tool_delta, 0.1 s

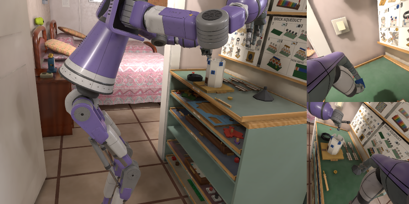R 404 105 1047, 0 100 0, 47 0 88, 96, tips 15 -10 124, 23 105 125, 7 105 126, -10 40 66. L 382 279 1636, 31 91 27, 20 22 -96, 3, tips 15 -35 124, 16 -62 126, 7 -44 67, -10 -42 59. Base. Camera 1235, 2 35 94, 100 -5 0

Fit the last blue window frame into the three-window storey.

R500499500t500500500m500500500r500500500 L500533466499499497498t501494498i500506499m500500500r500500501 B500500500
